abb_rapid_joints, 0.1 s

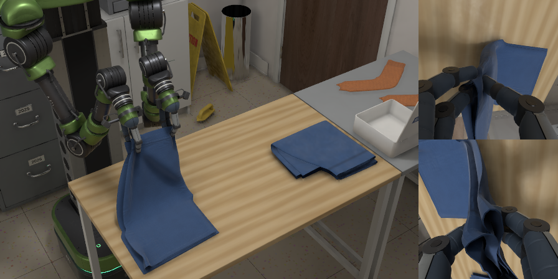R joints -29 21 138 -24 -107 -165, 493 -57 1002, 24 5 -97, -97 6 -24, 0, tips 0 -9 146, 12 7 148, -12 6 148. L joints -25 20 139 -20 -107 -167, 495 77 1002, 24 -5 -97, 97 4 24, 0, tips 0 -4 142, 12 -21 144, -12 -9 149. Torso joints 494. Base. Camera 1819 -650 2158, -66 43 -62, 55 83 -1
T_ROB_R: MoveAbsJ [-28.6,20.5,137.8,-24.2,-106.6,-164.9], vmax, fine, tool0;
T_ROB_R: g_MoveTo 0.0;
T_ROB_R: Set_thumb [0.0,-8.9,146.3];
T_ROB_R: Set_index [11.5,6.8,147.6];
T_ROB_R: Set_middle [-11.5,6.0,147.7];
T_ROB_L: MoveAbsJ [-24.8,19.8,139.4,-19.7,-106.7,-167.1], vmax, fine, tool0;
T_ROB_L: g_MoveTo 0.0;
T_ROB_L: Set_thumb [0.0,-3.8,142.5];
T_ROB_L: Set_index [11.5,-21.0,143.5];
T_ROB_L: Set_middle [-11.5,-9.3,149.5];
Set_torso [494.0];
Set_base [0.0,0.0,0.0];

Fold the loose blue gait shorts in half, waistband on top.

T_ROB_R: MoveAbsJ [-27.3,22.1,135.4,-22.8,-105.6,-165.2], vmax, fine, tool0;
T_ROB_R: Set_thumb [0.0,19.3,130.0];
T_ROB_R: Set_index [11.5,-15.1,135.9];
T_ROB_R: Set_middle [-11.5,-16.9,135.1];
T_ROB_L: MoveAbsJ [-23.8,21.4,137.1,-18.8,-105.8,-167.2], vmax, fine, tool0;
T_ROB_L: Set_thumb [0.0,-21.6,130.0];
T_ROB_L: Set_index [11.5,-19.9,143.5];
T_ROB_L: Set_middle [-11.5,19.0,134.9];
Set_base [0.0,-0.1,0.0];
